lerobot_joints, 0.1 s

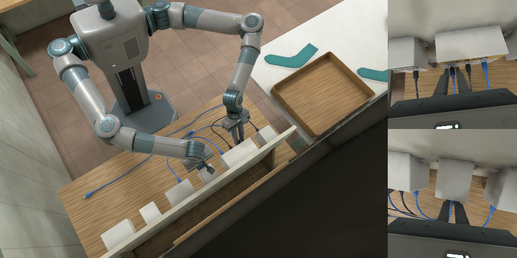R joints 90 1 -89 51 -87 83 -133, 750 63 204, 3 14 -99, 6 -99 -14, 14. L joints 103 46 -113 100 -109 60 -114, 739 291 209, 48 0 -88, 6 -100 3, 22. Torso joints 725. Base. Camera 989 -157 1396, -32 22 -92, 51 86 3
{"right_j1.pos": 89.7, "right_j2.pos": 0.8, "right_j3.pos": -88.9, "right_j4.pos": 51.2, "right_j5.pos": -87.1, "right_j6.pos": 83.1, "right_j7.pos": -133.4, "right_grip.pos": 11, "left_j1.pos": 102.9, "left_j2.pos": 45.8, "left_j3.pos": -112.7, "left_j4.pos": 100.3, "left_j5.pos": -109.5, "left_j6.pos": 59.7, "left_j7.pos": -113.7, "left_grip.pos": 17, "t1.pos": 725.1, "forward.pos": 0.0, "left.pos": 0.0, "turn_left.pos": 0.0}

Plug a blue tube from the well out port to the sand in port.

{"right_j1.pos": 89.6, "right_j2.pos": 0.7, "right_j3.pos": -89.0, "right_j4.pos": 50.7, "right_j5.pos": -87.7, "right_j6.pos": 82.3, "right_j7.pos": -133.7, "right_grip.pos": 0, "left_j1.pos": 103.1, "left_j2.pos": 47.1, "left_j3.pos": -113.0, "left_j4.pos": 103.8, "left_j5.pos": -111.1, "left_j6.pos": 60.4, "left_j7.pos": -111.2, "left_grip.pos": 17, "t1.pos": 725.1, "forward.pos": -0.2, "left.pos": 0.0, "turn_left.pos": 0.0}
